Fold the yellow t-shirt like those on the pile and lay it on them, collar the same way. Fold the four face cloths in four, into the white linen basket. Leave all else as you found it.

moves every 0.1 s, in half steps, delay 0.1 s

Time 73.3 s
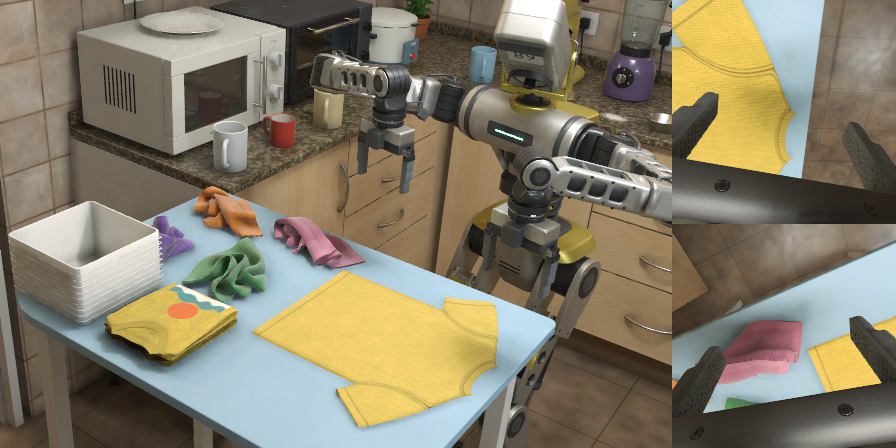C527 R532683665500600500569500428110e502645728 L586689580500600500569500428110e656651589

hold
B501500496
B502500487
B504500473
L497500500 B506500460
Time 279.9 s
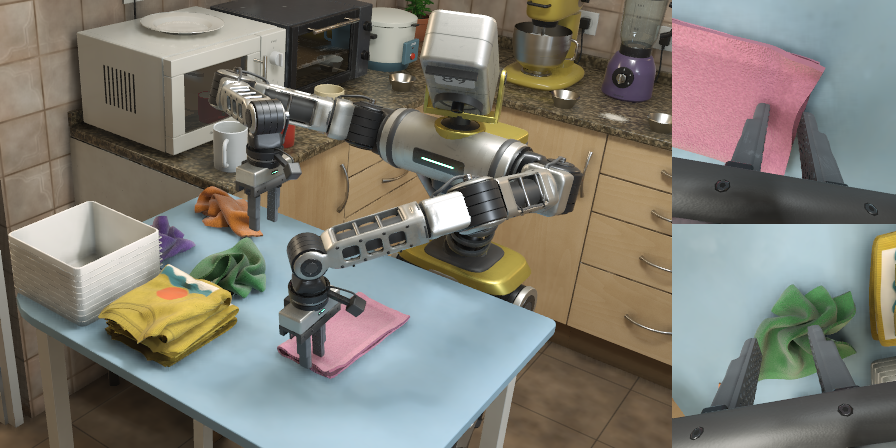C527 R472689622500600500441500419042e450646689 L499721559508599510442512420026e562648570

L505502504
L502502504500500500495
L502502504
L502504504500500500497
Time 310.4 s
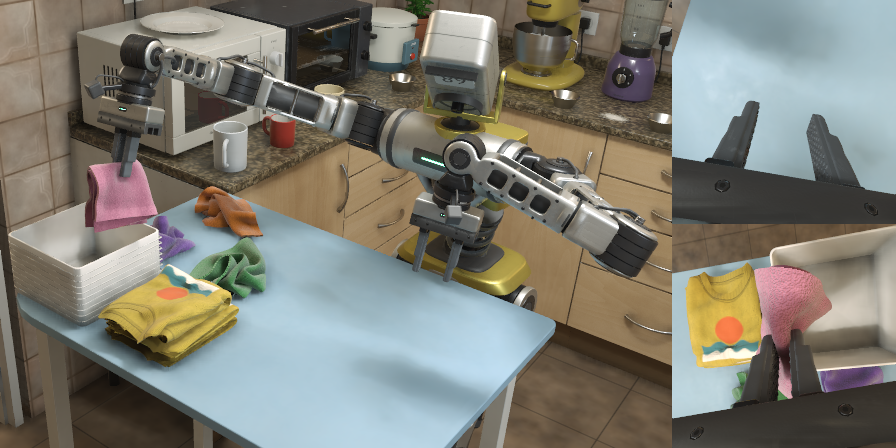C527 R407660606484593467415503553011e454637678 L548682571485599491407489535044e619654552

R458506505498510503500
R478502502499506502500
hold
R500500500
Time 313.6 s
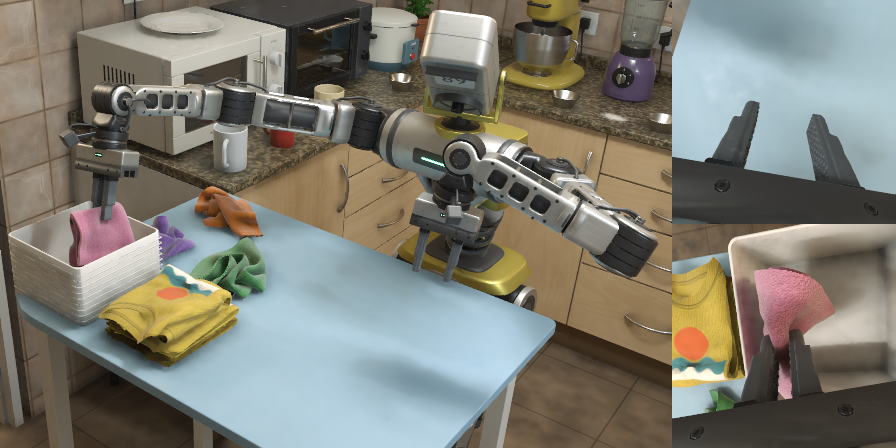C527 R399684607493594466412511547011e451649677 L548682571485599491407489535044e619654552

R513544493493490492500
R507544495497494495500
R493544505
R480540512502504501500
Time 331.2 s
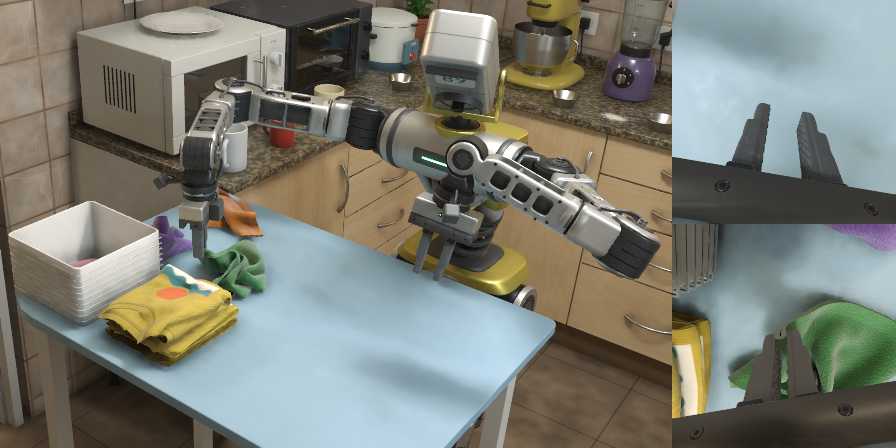C527 R441709628500600500515500599007e448654700 L545682570478597489411485542026e620654552

R532426498500474500500 L483504496493516512500
R536428493500474500500 L483502496492516514500
R537432489501472498500 L481502498492514514500
R534436486501470498500 L483502499492514514500
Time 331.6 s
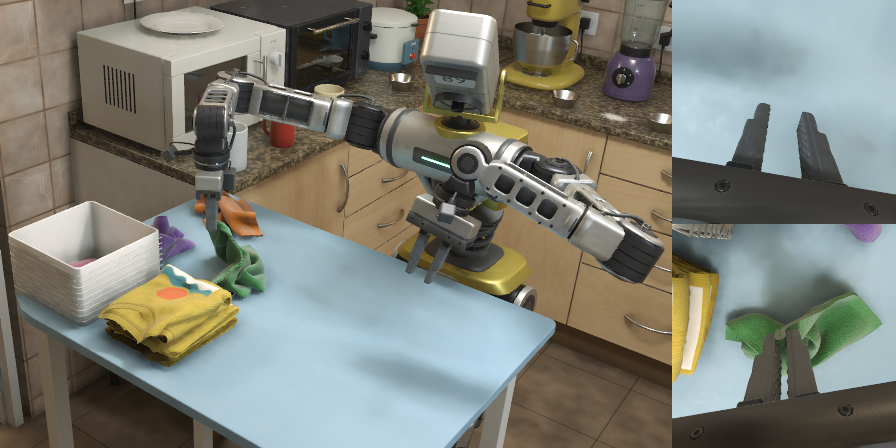C527 R448693628500600500497500600007e449649700 L542683569468594486417479553026e623656552

R529440483500470500500e506470477 L484502497492514514500
R529442483500468500500e507468475 L486502499493514512500
R529442483500464500500 L486502502493512512500
R529446480500462500500 L484502500493512512500
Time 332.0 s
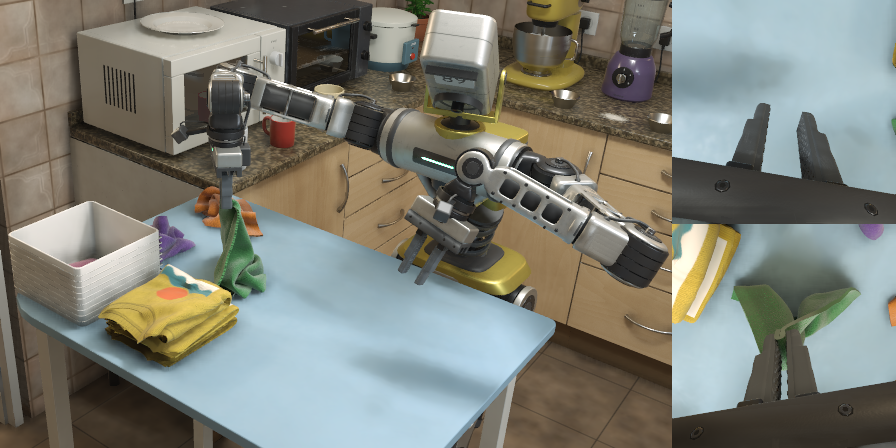C527 R455680625500600500474500597007e450643694 L538683569458589485426475562026e625659553

R530448478498464499500e513464474 L486502499493514512500
R530450478498464499500e516460477 L488502498493514512500
R529452480500464500500e519458477 L489502501493512512500
R528456481500464500500e519460477 L488502503491512511500
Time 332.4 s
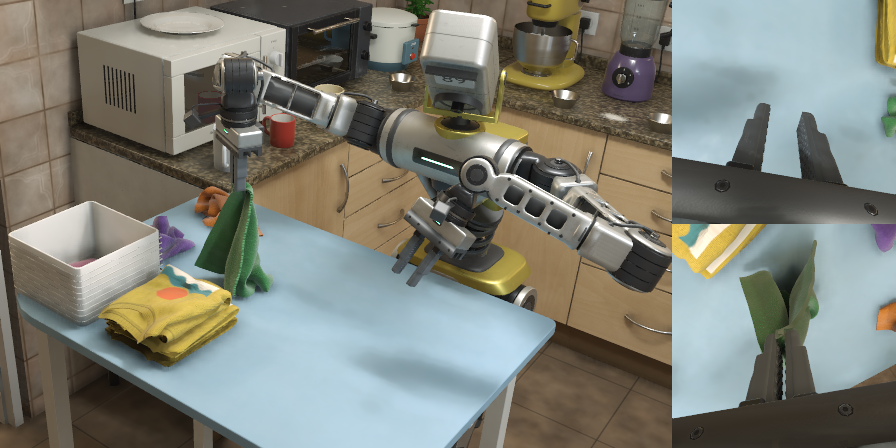C527 R461669620501600500449501586005e453636689 L535684569448584485434473570026e627661553

R526458480500464500500e521460481 L488502503493514509500
R525464482500462500490e521462481 L489502501494512511500
R525466482500462500500e521464483 L490502502494512511500
R522468482498464499500e521468483 L492502504494512511500
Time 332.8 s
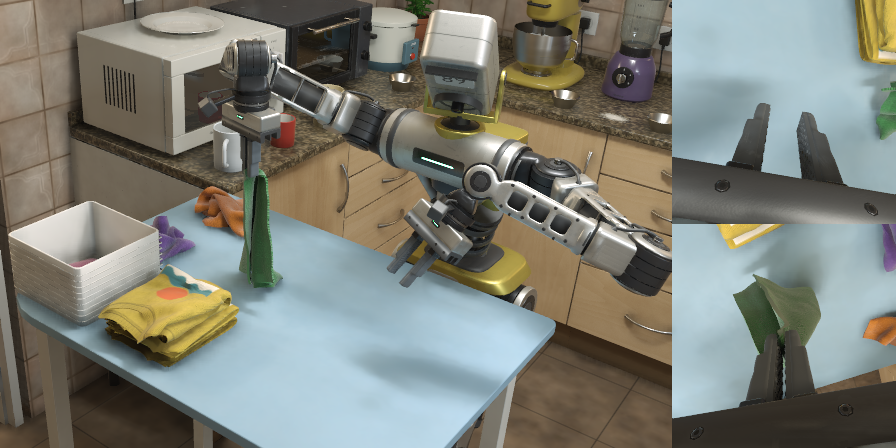C527 R467660616500600500428500569004e457628684 L533684570441579485443472577026e630663554

R522470482498464499500e519476482 L492502504494510511500
R522472482500462500500e519478479 L492502504494510511500
R521472481500462500500e521476481 L492502504495510509500
R519474482500462500500e521478481 L492500504495510509500
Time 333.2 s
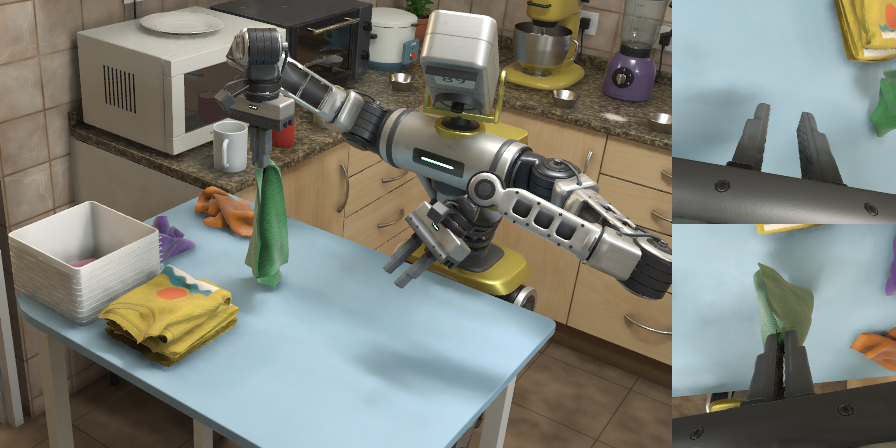C527 R472653613501600500412501547004e461622680 L531685570434574487452471583026e633665555

R518476481500462500500e521480481 L492500504494510511500
R518478481500462500500e521480483 L493502505494510511500
R517478483497464500500e518484481 L493502505495510509500
R515482484497464500500e517486483 L493502505494512508500
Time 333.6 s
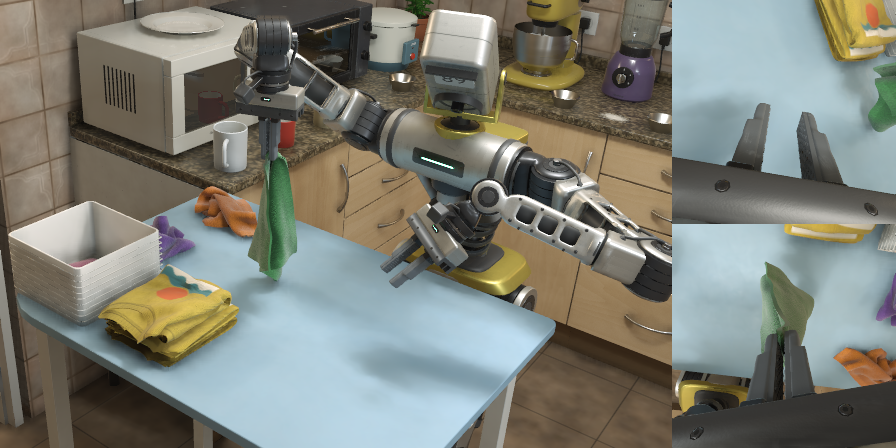C527 R476648609501600500402501521004e466617676 L529685571427568489460472587026e635666556

R512484484500462500500e520484485 L492502504494512508500
R511486486500462500500e518486484 L493502505495510509500
R511488486500462500500 L493502505494510511500
R509490489500462500500 L493500505494510511500
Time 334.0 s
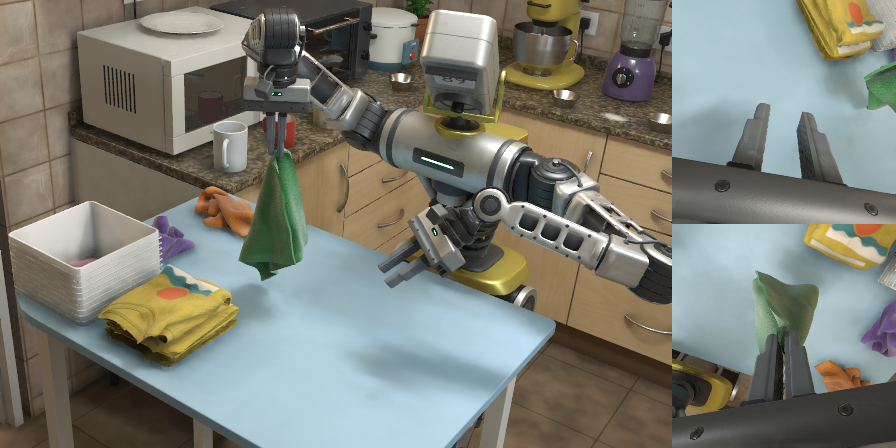C527 R478644605501600500400501494004e470614673 L528685572423563493469473591026e637668557

R509492489500462500500e509494489 L493502505495510509500
R509494489500462500500e513488493 L493502505495510509500
R507494491500464500500 L495502506495510509500
R507494491500464500500 L497502507494510508500
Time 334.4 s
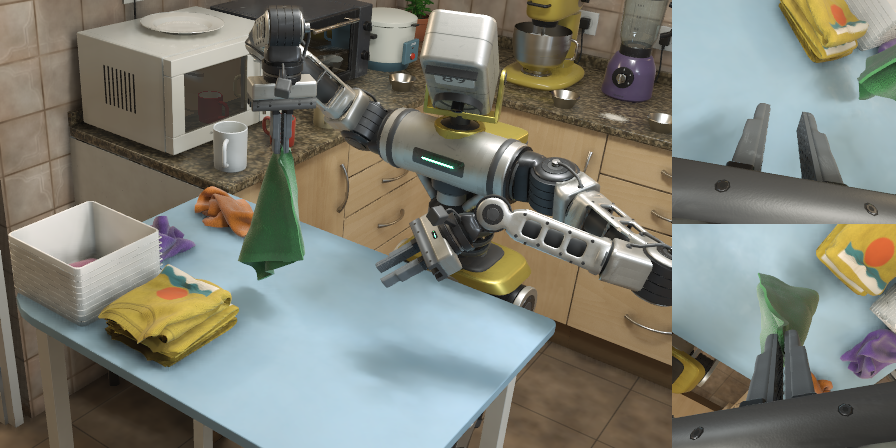C527 R480643603501600500404501471004e472613670 L526685573419558496477475594026e640669558

R507494491500462500500 L494500508494510508500
R506494492500462500500e509496492 L494502508495510509500
R506496492500462500500e512490497 L497502507495508509500
R506496492499462502500e511494496 L498502509495508509500
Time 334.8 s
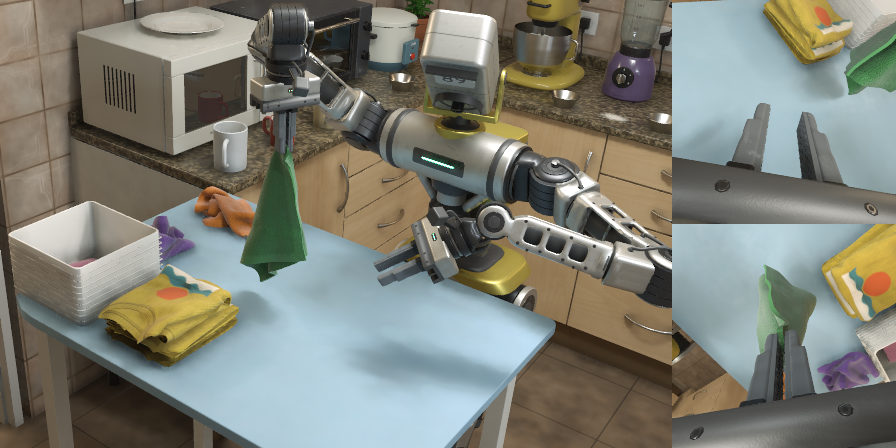C527 R482641601501600500418501443004e473613667 L525686575414552500487478597026e641671559

R505496494499462502500e503500493 L497502507495510509500
R505496494500462500500e502502491 L495502509495510509500
R505498494500462500500e505498494 L495500509494510508500
R504500495500464500500e510494498 L495502509494510508500
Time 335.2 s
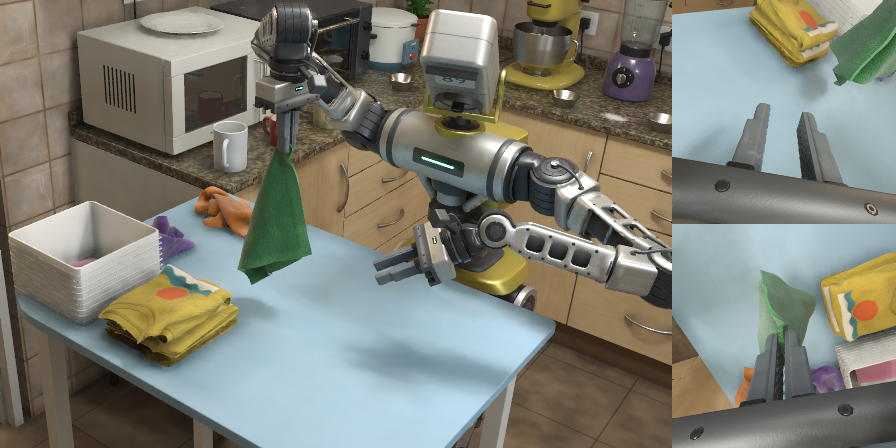C527 R483640599500600500436500423004e475612666 L524686577411546504495481598026e643671560

R502498497500464500500 L497500507495510509500
R502496497500462500500 L497500507495510509500
R502498497500462500500 L497502507495510509500
R502500497500462500500 L495504509495510509500
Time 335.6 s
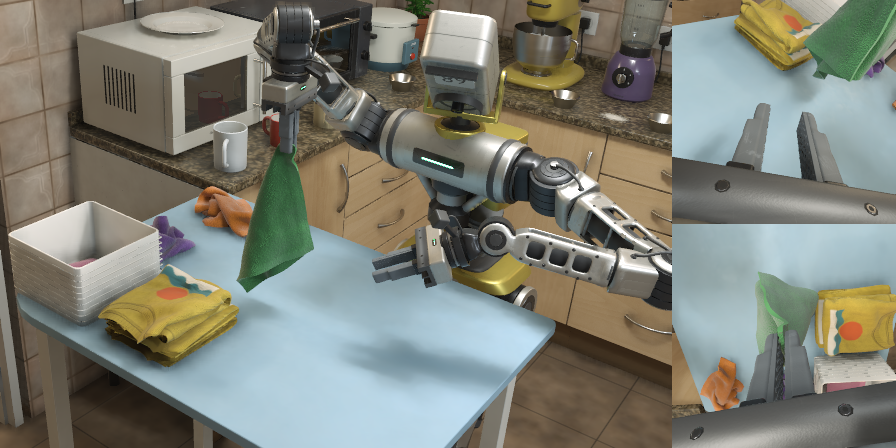C527 R484640599500600500459500409004e476612665 L524686579409541509503485599026e644672560

R502500497500462500500e504496498 L497502510494510511500
R502498497500462500500e509490502 L497500510493510509500
R502498497500462500500 L497502510494510508500
R502500497500462500500 L497502510495510509500
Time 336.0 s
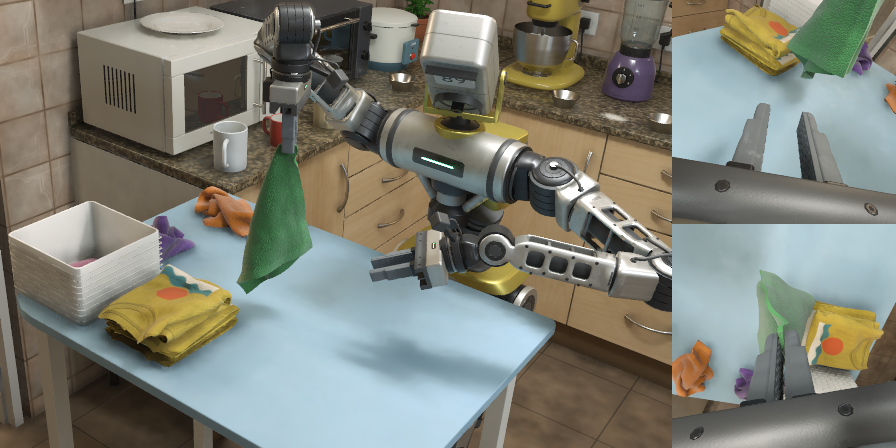C527 R484640598500600500485500401004e476611664 L523687580407535514511490599026e645673561

R502500497500464500500 L497502510495510509500
R501498498500464500500 L497502510495510509500
R501498498500462500500e501502498 L497502510495510509500
R501500498498462499500e505494504 L497502510494510508500
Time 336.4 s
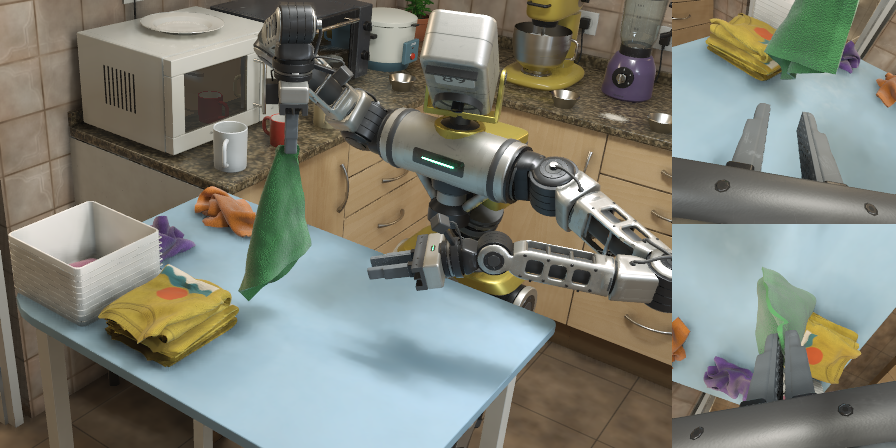C527 R485640597500600500509500400004e476612663 L522687582407530519518494598026e645674561

R501500498500464500500 L498500512494510508500
R500500500500470500500e503496502 L498500509497508507500
R500500500500480500500 L499500504498506506500
R500500500500490500500
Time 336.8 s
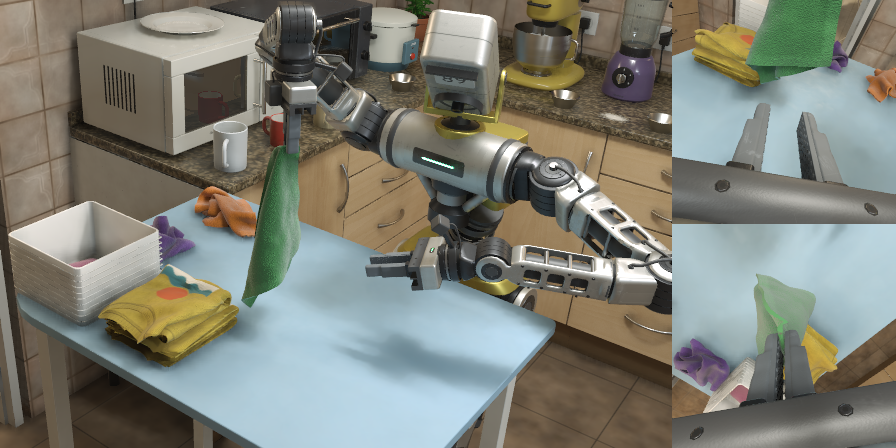C527 R485640597501600500537500407004e477612663 L522687585406525525526499597026e645675561

R500500500500496500500 L499500502
hold
L500500500
hold
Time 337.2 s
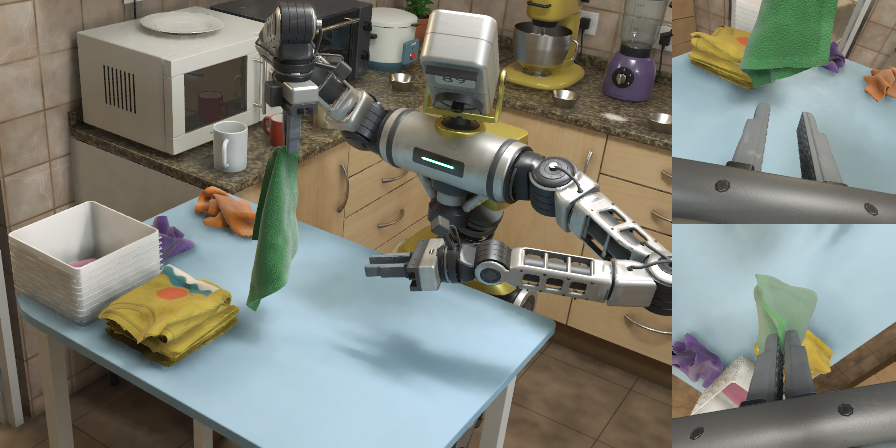C527 R485640597501600500541500409004e477612663 L521688585407524526527500596026e644675561

hold
hold
hold
hold
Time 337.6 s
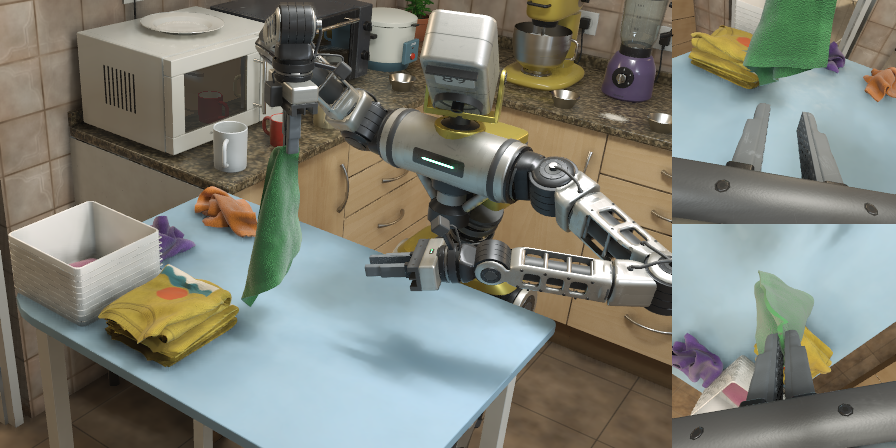C527 R485640597501600500541500409004e477612663 L522687585407524526527500596026e644675561

hold
hold
hold
hold
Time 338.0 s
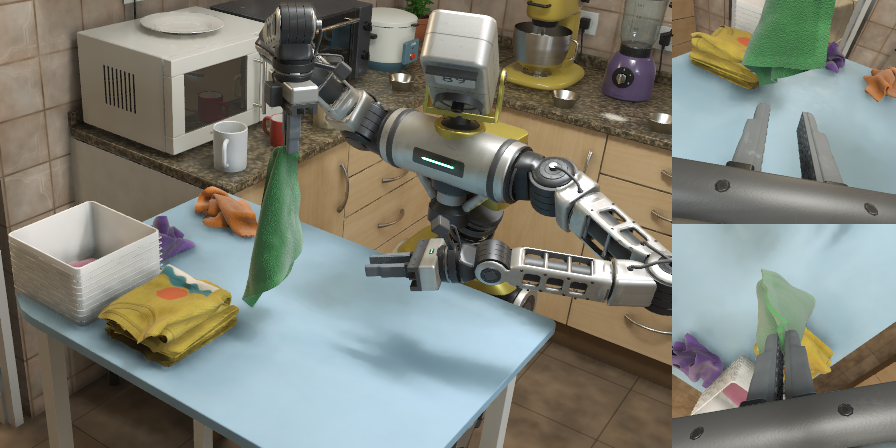C527 R485640597501600500541500409004e477612663 L522687585407524526527500596026e644675561

hold
hold
hold
hold
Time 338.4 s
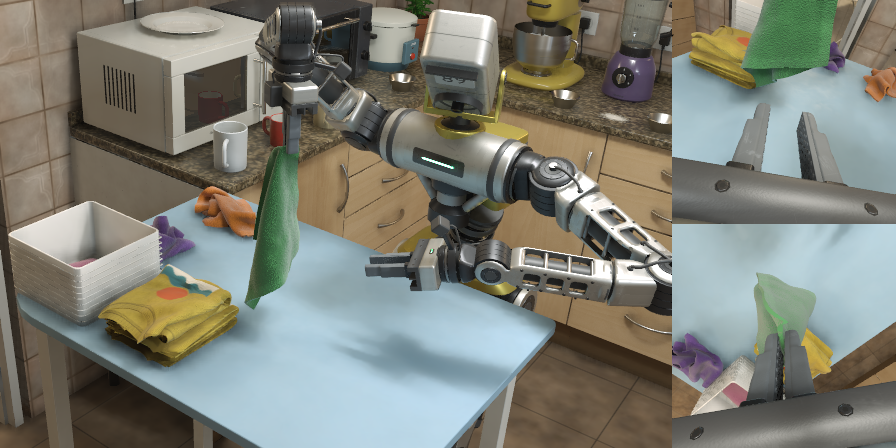C527 R485640597501600500541500409004e477612663 L522687585407524526527500596026e644675561

hold
hold
hold
hold
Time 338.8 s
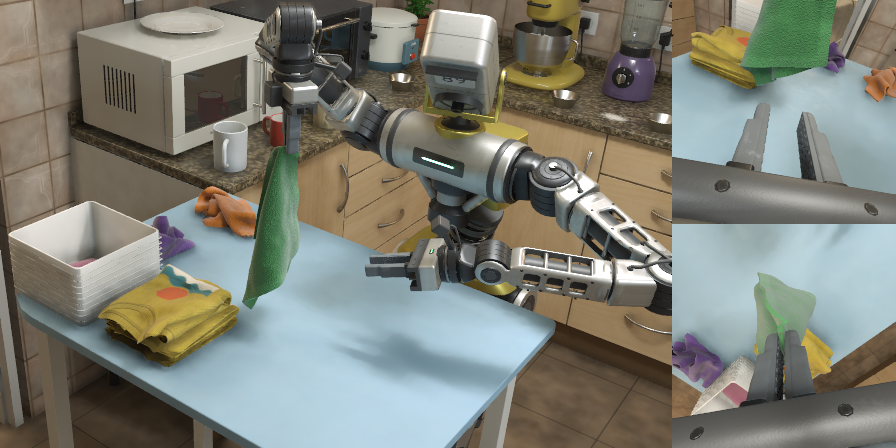C527 R485640597501600500541500409004e477612663 L522687585407524526527500596026e644675561

hold
hold
hold
hold
